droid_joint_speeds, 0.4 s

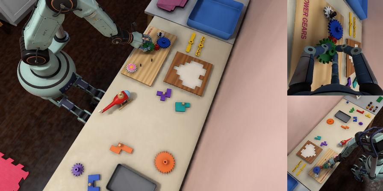R joints -44 25 124 0 -31 50, 384 433 91, 52 61 -60, 85 -33 40, 17, tips 0 -19 147, 8 5 143, -18 10 146. Torso joints 149. Base. Camera 683 -237 982, -17 35 -92, 88 47 2

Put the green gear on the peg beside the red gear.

[-0.08, 0.04, -0.01, 0.41, -0.03, -0.22, 0.99, 0.000, 0.000, 0.000, 0.000, 0.000, 0.000, 0.000, 0.000, 0.000, 0.000, 0.000, 0.000, 0.000]
